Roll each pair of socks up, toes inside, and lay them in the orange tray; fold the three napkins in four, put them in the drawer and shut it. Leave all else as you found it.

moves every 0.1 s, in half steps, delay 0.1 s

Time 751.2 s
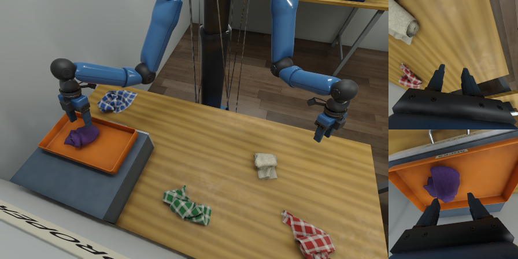C557 R378661365483595472593506464066e441647423 L631680352509597476590502543041e601654435

R497530482524508509500
R499530483523508509500
R499534489519506506500
R498536493516504502500
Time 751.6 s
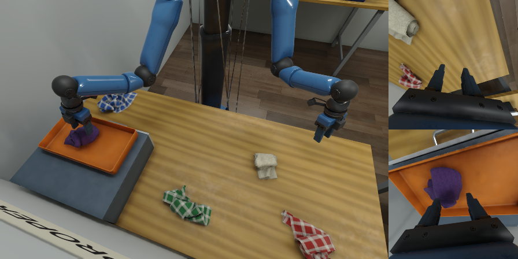C557 R377667361476597491590519461061e443645417 L631680352509597476590502542041e601654435

R497538495513502499500
R499540498511500499500
R500538500509500498500
R500530500507500498500
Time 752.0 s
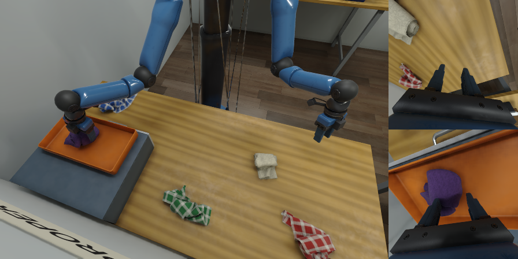C557 R377676360475597502589523461061e443643414 L631680352509597476591502542041e601654435

R500520500504500499500
R500512500
R500506500
R499502502500500500500
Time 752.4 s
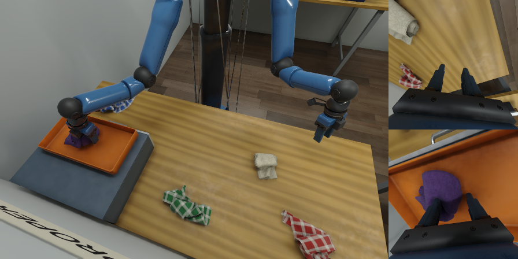C557 R377681360476597506589524462061e443643413 L631680352509597476590502542041e601654435

R499500502
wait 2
R500502500
R500508500
R500514500
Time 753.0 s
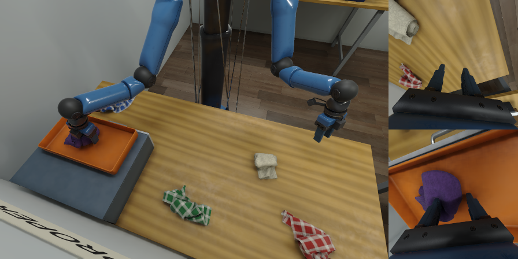C557 R376682360476597506589524462061e443643414 L631680352509597476590502542041e601654435

R500514500
R502512501
hold
R499504502501500498493
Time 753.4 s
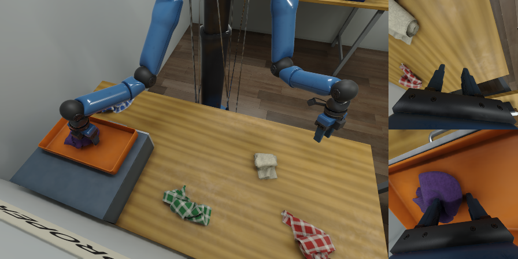C557 R376684359476597506589525462061e443643414 L631680352509597476590502542041e601654435

R497504503
R493504504
R493504504500500500493
R494504505
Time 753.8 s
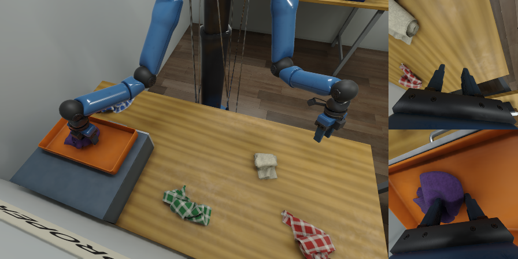C557 R376684360476597506589524462054e443643414 L631680352509597476590502542041e601654435

R494506505501500498494
R493506504
R495506503501500498494
R495506503
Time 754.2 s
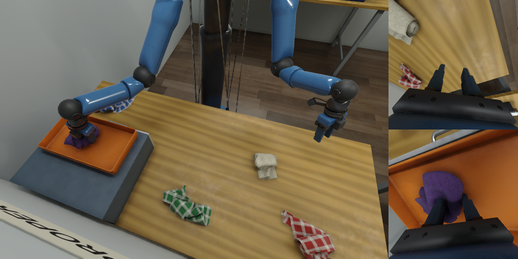C557 R374684360476597506589525463043e442643414 L631680352509597476590502542041e601654435

R494506505501500498494
R493506504
R493508502501500498494
R493506504
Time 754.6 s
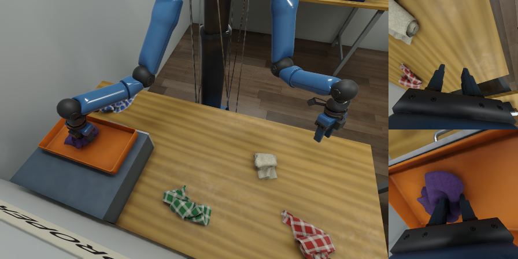C557 R373683361475597506589525463032e442642414 L631680352509597476590502542041e601654435

R494506505501500498494
R493508504
R493508504501500498494
hold
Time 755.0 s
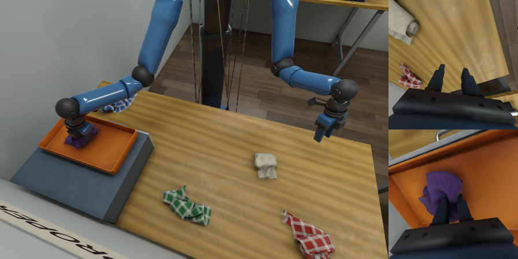C557 R372683361475597506589525463023e441642414 L631680352509597476590502542041e601654435

R497508503501500498494
hold
R498506501501502498494
hold
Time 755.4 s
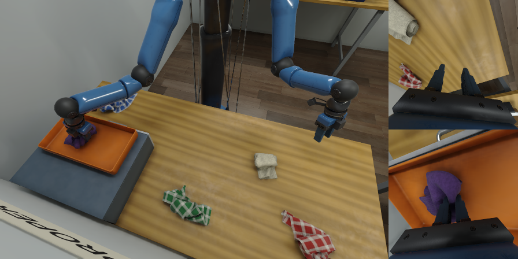C557 R371683362476597506589525463016e440642414 L631680352509597476590502542041e601654435

hold
hold
R498508501500500500495
hold
hold
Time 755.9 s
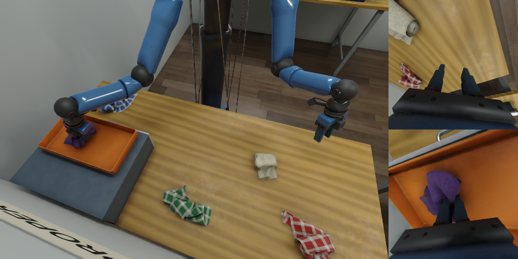C557 R371683362476597506589525462013e440642414 L631680352509597476591502542041e601654435

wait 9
R498500499499500498500
R500498500496498493500
R498492501493498488500
R498480501490500485500
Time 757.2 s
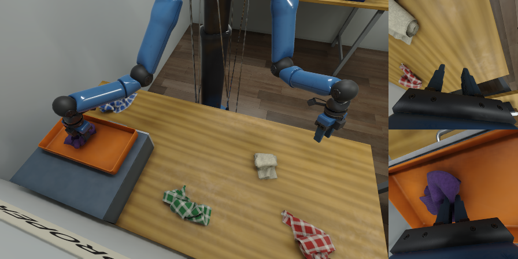C557 R371682362479598504590521462013e440641414 L631680352509597476591502542041e601654435

R496470501485498479504
R493466502483498479500
R490468505483498479500
R488474507483498479500
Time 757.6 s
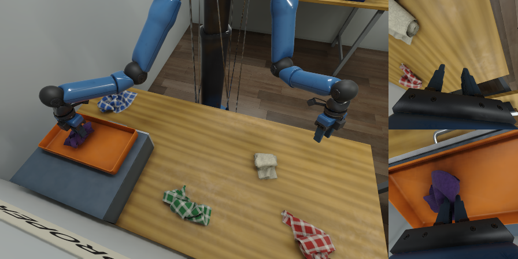C557 R370676362494600493592503462012e434639415 L631680352509597476591502542041e601654435

R483482508485498479500
R478490510487498480500
R473500513488498482500
R471506515490498485500
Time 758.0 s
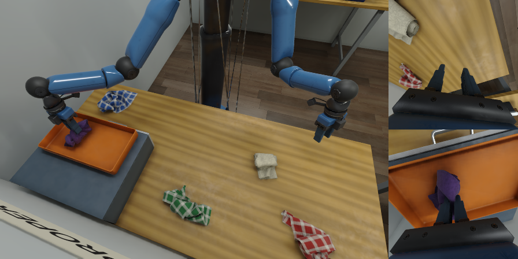C557 R366673364509598483592485464012e426633417 L631680352509597476590502542041e601654435

R471512513492498485500
R473516513494498486500
R476516512495498490500
R478516510496498493500
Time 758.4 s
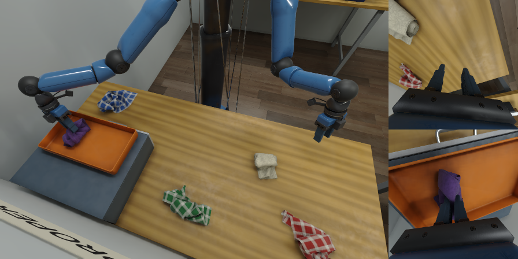C557 R360676367521595478590473467012e418626419 L631680352509597476591502542041e601654435

R485514508497500495500
R493508504499500498500
R498504501
hold
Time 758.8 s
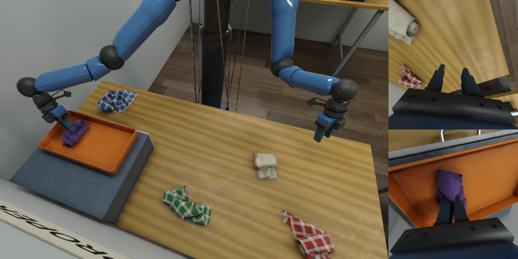C557 R357678368524594476590469468012e414621420 L631680352509597476590502542041e601654435

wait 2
R498500501
R498498501500500500510
R495496503501500502500
R495496503503502505514
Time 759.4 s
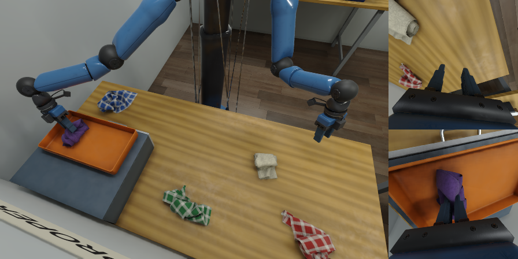C557 R357678368524594476590469468012e413621420 L631680352509597476591502542041e601654435

R493494502503502505500
R493492504502502507510
R490490505504502509500
R490494505505502510509
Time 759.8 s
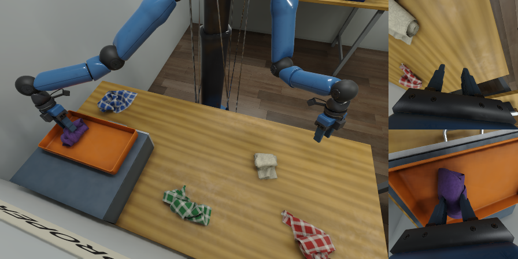C557 R355676369519595477590474466036e414622420 L631680352509597476591502542041e601654435

R488494505505502510500
R486494506504502509506
R486492506503500511500
R488488507502500513500
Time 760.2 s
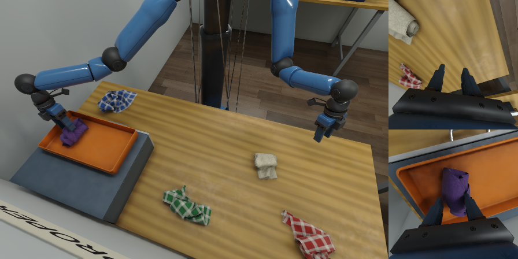C557 R353675370512597480591481464051e416624420 L631680352509597476590502542041e601654435

R490484505501502513500
R493478504501502513500
R499470502498502514500
R508464502496502513505
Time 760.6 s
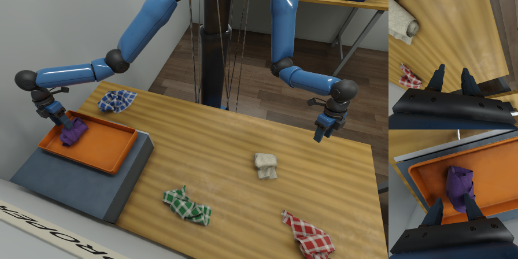C557 R350672371502598481593491463051e418627420 L631680352509597476590502542041e601654435

R518464501494502513500
R528464498493502510507
R538470496491500508500
R547478495492498506508
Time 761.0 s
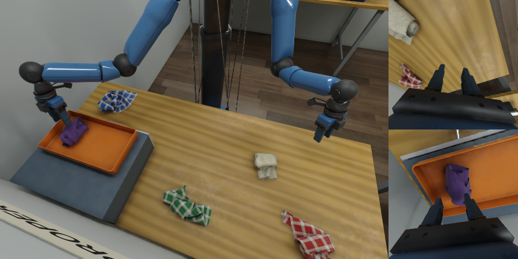C557 R354664371492597477592498462053e424634422 L631680352509597476590502542041e601654435

R552484492490498505500
R553486490491498504503
R552486492491496504500
R552486492491496504503
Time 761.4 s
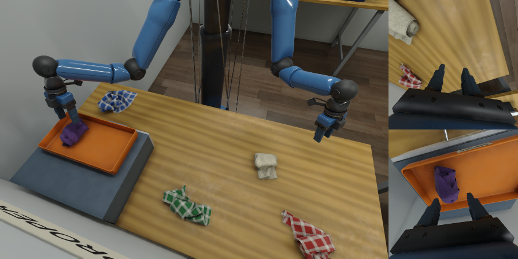C557 R365660370488595470593500463064e432642424 L631680352509597476590502543041e601654435

R554486493489498501500
R552486492489498501500
R548488493491496504500
R541490493493496502503
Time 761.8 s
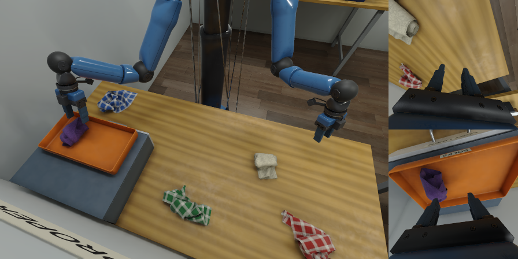C557 R376657368486592463594500465067e439647427 L631680352509597476590502542041e601654435

R528494496496498501500
R517496499498500501500
hold
hold
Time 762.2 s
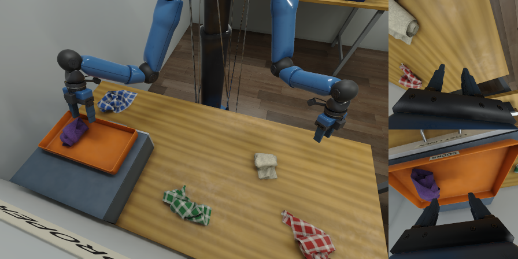C557 R383655367485590459594500466070e444650428 L631680352509597476590502542041e601654435

R500500500
hold
hold
R507498498494498505500 L494502500499496502500
R518496495489494509500 L487504502499492502500
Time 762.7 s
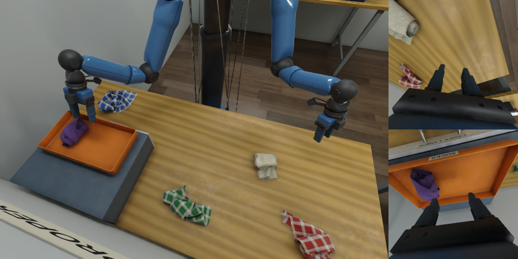C557 R383655367485590459594500466070e444650428 L631680352509597476590502543041e601654435

R539494495489490509500 L474508503499486504500
R559492492490486505504 L460512501500480508500
R574490490490482505500 L450516500499474510500
R582490490490480505506 L444520500499472510503
